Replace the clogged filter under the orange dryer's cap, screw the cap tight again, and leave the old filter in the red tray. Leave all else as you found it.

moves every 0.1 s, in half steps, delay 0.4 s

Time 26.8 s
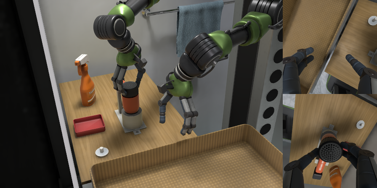C530 R486628482497600495443494418050t500466644i512534647m488533646e521542539 L519634435485594469438515577083t500551646i512450646m488450646e601573499

R502496502502368502500
R502496502502368500500
R501496504502368500500
R499494504502368502500
R500494502502370502500
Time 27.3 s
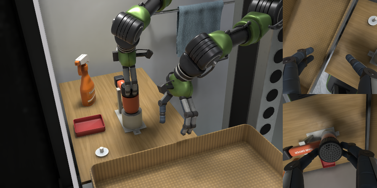C530 R485627481502600494538494408050t500466644i512534647m488533646e530551545 L519634436485594469438515577083t500551646i512450646m488450646e601573499

R502492502502370502500
R502492502500370502500
R502492502500368502500
R500492502498372502500
R500492500498390502500t500534489
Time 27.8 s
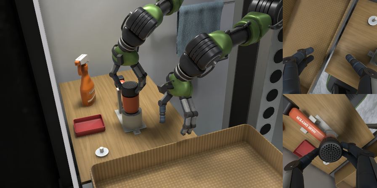C530 R485627481506600499598494481050t500466644i512534647m488533646e537561558 L519634436485594469438515577083t500551646i512450646m488450646e601573499

R498492502498416502500
R500492502500450502500
R500494502500476502500
hold
hold
